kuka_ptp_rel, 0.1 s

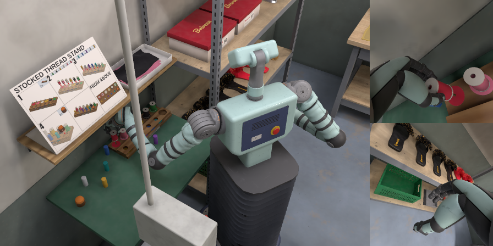R joints -38 30 -5 136 28 -62 34, 223 -299 9, 0 0 -100, 100 1 0, 55, tips 13 5 105, 18 73 105, 3 73 106. L joints 16 37 17 92 44 -98 63, 473 535 107, 0 -1 -100, -72 -69 1, 28, tips 13 -17 104, 18 -57 105, 3 -59 105. Torso joints 285. Base. Camera -938 770 1544, 64 -30 -71, -44 -90 -2

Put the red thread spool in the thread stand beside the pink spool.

R: GRIP(55.8)
L: PTP_REL {A1 -0.01, A2 -0.08, A3 -0.36, A4 -0.80, A5 -0.62, A6 1.18, A7 -0.34}
L: GRIP(13.2)
